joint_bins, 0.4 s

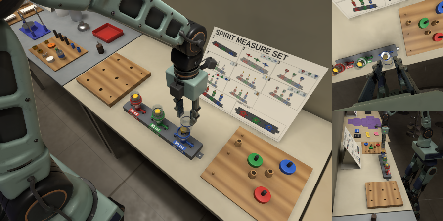R joints 9 15 -6 117 1 47 -8, 425 -105 1045, 0 -2 -100, -13 -99 2, 39. Torso joints 422. Base. Camera 72 -305 1587, 48 39 -78, 56 -83 -6

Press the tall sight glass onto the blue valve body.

125 128 130 131 129 125 132 56 128 128 128 128
